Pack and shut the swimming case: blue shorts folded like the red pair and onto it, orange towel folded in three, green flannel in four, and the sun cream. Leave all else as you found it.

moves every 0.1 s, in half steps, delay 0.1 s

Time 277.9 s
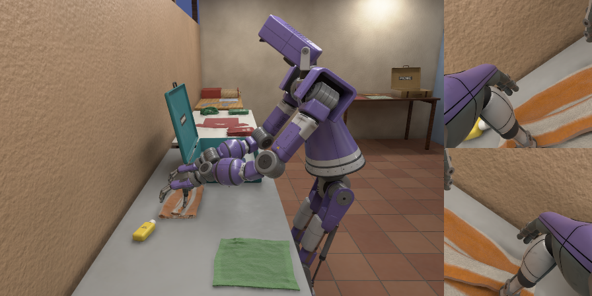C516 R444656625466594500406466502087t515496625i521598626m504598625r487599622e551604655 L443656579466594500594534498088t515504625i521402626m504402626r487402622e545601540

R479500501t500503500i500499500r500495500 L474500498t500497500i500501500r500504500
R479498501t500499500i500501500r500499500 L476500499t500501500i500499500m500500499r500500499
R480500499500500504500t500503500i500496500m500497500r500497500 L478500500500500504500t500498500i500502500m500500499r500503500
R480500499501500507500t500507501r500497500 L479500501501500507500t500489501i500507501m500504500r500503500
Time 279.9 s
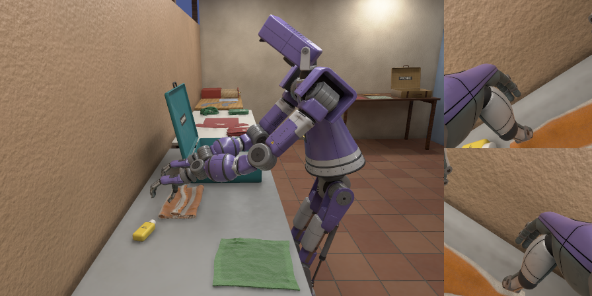C516 R434649627458591501409458502063t515508624i521586625m504586625r487586622e544600650 L432649579458591501591542498058t515490624i521417625m504417625r487416622e538596547

R564486505499500484500t500500501i500501500m500501500r500501500e537518552 L565486490499500484500
R571494506499500484500t500498500i500502500m500502500r500502500 L571492491499500484500
R573494505499498484500t500499500m500501500r500501500 L574494490499500484500e535514446
R569500505501500485500m500501500r500501500 L568500489501500485500
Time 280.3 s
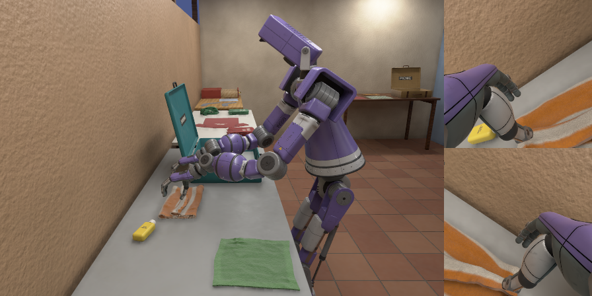C516 R448647627469595500405469502066t515506625i521587625m504588625r487588622e552604660 L446646576469595500595531498058t515490624i521416625m504417625r487416622e546601535

R562502506501500485500t500499500 L563504491501500485500
R553514506500500487500 L553514492500500487500
R544526506500500491500 L543526494500500491500
R534538503499500493500 L536538495500500491500
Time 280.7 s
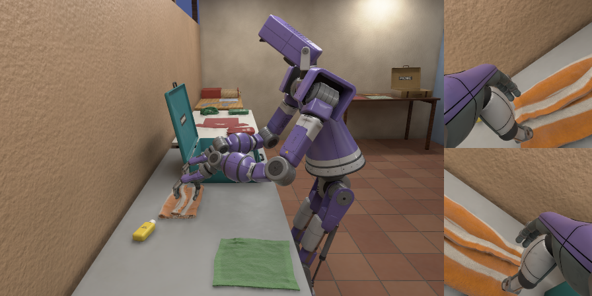C516 R462649628478598500402478502068t515505625i521588625m504588625r487588622e560607666 L459648575478598500598522498058t515490624i521416625m504417625r487416622e552603527

R528544503499500493500 L529542496501500494500
R517532502501500494500 L517532497500500496500
L504516500
R500502500
